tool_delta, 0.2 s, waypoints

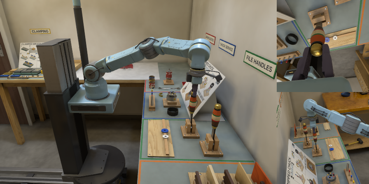R 249 360 783, -1 100 -1, -12 -1 -99, 24. Base. Camera 592, -1 41 91, 100 2 0

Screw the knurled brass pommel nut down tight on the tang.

R495501500500500554492 B500500500
